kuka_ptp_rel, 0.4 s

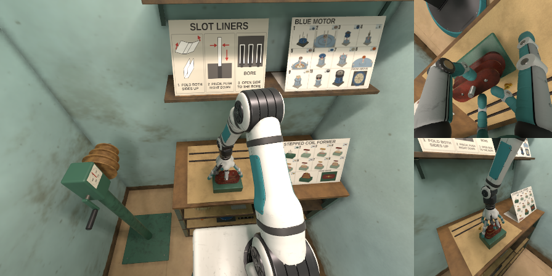R joints -6 46 110 -6 29 13, 519 39 942, -8 -6 -99, 100 -2 -8, 36, tips 0 -32 134, 96 -31 142, 14 17 133, -15 18 132, -89 -29 145. Torso joints 860. Base. Camera 22 182 1805, 67 -5 -74, -7 -100 0

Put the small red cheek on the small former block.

PTP_REL {A1 0.00, A2 0.24, A3 -0.29, A4 0.02, A5 0.07, A6 -0.03}
GRIP(126.6)
SET_thumb({thumb_x 0.0, thumb_y -60.2, thumb_z 23.2})
SET_index({index_x 13.2, index_y -4.4, index_z -10.1})
SET_middle({middle_x 31.3, middle_y 55.4, middle_z 22.3})
SET_ring({ring_x -29.3, ring_y 49.0, ring_z 21.0})
SET_little({little_x -15.1, little_y -4.4, little_z -8.7})
